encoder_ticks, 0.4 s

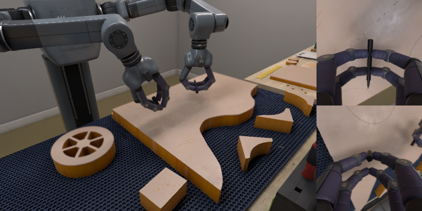R joints 90 33 -90 97 99 -66 -21, 675 52 130, 6 44 -90, 11 89 44, 7, tips 22 -12 176, 22 15 175, -22 6 176, -22 -7 176. L joints 112 55 -121 85 -76 78 -108, 643 293 94, 0 0 -100, -69 -73 0, 4, tips 22 13 155, 22 -11 155, -22 -12 154, -22 12 155. Torso joints 612. Camera 1157 -336 456, -68 55 -48, 64 77 -3
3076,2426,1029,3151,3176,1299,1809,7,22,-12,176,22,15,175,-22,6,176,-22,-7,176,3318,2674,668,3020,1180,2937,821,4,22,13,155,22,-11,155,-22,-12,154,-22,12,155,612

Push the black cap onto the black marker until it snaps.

2999,2551,1086,3269,3182,1474,1816,0,22,2,170,22,-6,167,-22,-15,165,-22,14,165,3338,2659,674,3018,1193,2956,1157,0,22,7,152,22,-2,149,-22,-1,148,-22,0,148,611
